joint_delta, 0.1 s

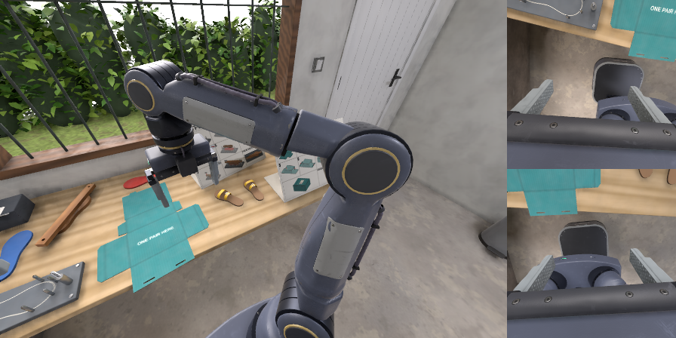R joints -30 11 9 79 -18 102 37, 363 -104 342, 0 0 -100, 0 -100 0, 110. L joints -5 6 2 77 -20 99 4, 402 290 320, 0 0 -100, 0 -100 0, 110. Torso joints 405. Base. Head -36 40. Camera 41 -52 649, 62 -45 -64, -58 -81 0

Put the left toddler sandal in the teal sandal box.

R499501501499500501501500 L501500499500501500498500 B502484504 E500500
